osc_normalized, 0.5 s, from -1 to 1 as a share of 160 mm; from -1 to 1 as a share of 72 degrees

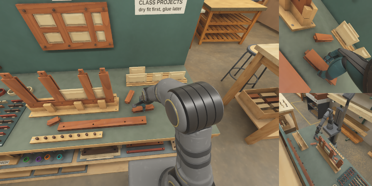R 456 93 871, -16 -2 -99, 98 12 -17, 26, tips 12 20 104, 20 57 105, 6 59 106. Base. Head -5 48. Camera 18 152 1494, 67 -6 -74, -9 -100 0

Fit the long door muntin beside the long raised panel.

[0.002, 0.222, 0.653, 0.113, -0.184, 0.074, 0.73, 0.000, 0.000, 0.000, 0.000, 0.000, 0.000, 0.000, 0.000, 0.000, 0.000, 0.000, 0.000, 0.000, 0.000]
